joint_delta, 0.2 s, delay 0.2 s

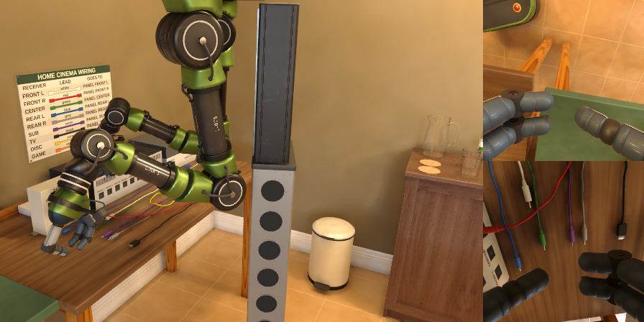R joints -17 -6 124 -19 -86 -142, 448 -129 201, -3 11 -99, -92 39 7, 24, tips 0 -21 129, 12 20 130, -12 20 130. L joints 35 -19 141 -18 -87 -144, 316 405 242, 11 -6 -99, 30 96 -2, 18, tips 0 18 129, 12 -17 131, -12 -17 131. Torso joints 737. Base. Camera -89 1141 726, 5 -94 -33, -100 -7 3

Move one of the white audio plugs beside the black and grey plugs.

R500502498500500500501t500500500i500501500m500501500 L499502498499499500501t500500500i500500500m500500500 B499500500
